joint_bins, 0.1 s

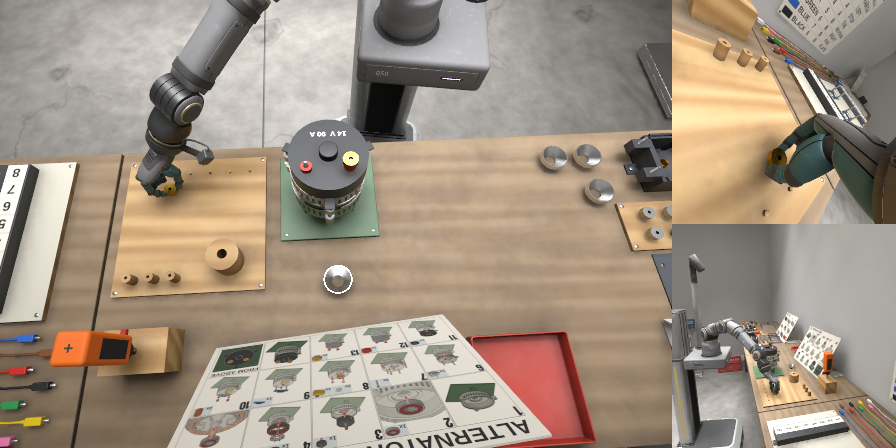R joints 51 61 7 60 -19 22 17, 496 -460 17, 0 1 -100, 62 -79 0, 11, tips 13 23 104, 13 57 105, 5 37 56. Torso joints 570. Base. Camera 781 -99 674, -35 -2 -94, -9 100 1

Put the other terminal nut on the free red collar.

127 125 127 130 127 130 127 0 128 128 128 128 128 128 128 128 128 128 128 128 128
